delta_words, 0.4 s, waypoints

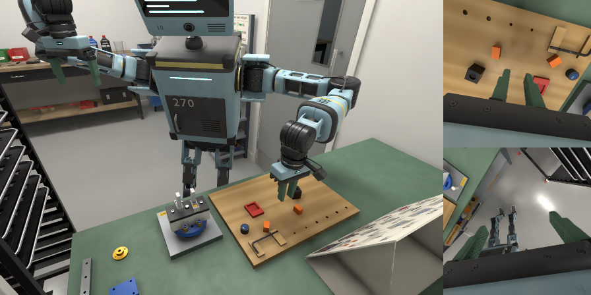R -428 193 693, 0 100 0, -98 0 19, 110. L 196 501 526, -1 100 0, -89 -1 -45, 26. Base. Camera 603, 0 53 85, 100 0 0

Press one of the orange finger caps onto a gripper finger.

R right 0 L right 51 down 39 away 9 tipaway 0 B500500500
